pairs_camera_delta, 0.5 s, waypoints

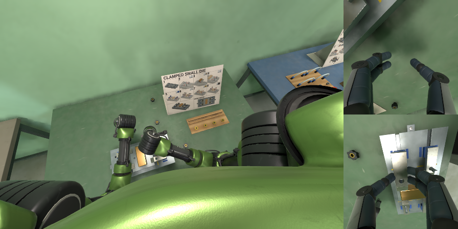R -105 158 733, 2 46 89, 27 85 -45, 21, tips 0 -19 144, 12 19 146, -12 19 146. L -288 105 820, -1 43 90, -90 -39 18, 40, tips 0 29 146, 12 -28 147, -12 -28 147. Base. Camera 856, 0 -43 -90

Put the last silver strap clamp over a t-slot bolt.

R: position x=-6 y=+6 z=+5 rotation rx=-0.3 ry=-1.1 rz=-0.6 grip=-15 thumb thumb_x=+0 thumb_y=+27 thumb_z=-13 index index_x=+0 index_y=-26 index_z=-12 middle middle_x=+0 middle_y=-26 middle_z=-12 | L: position x=+0 y=+0 z=+0 rotation rx=+0.0 ry=-0.1 rz=+0.0 grip=-1 index index_x=+0 index_y=+0 index_z=+0 middle middle_x=+0 middle_y=+0 middle_z=+0 | base forward=+0 left=+0 turn_left=+0.0
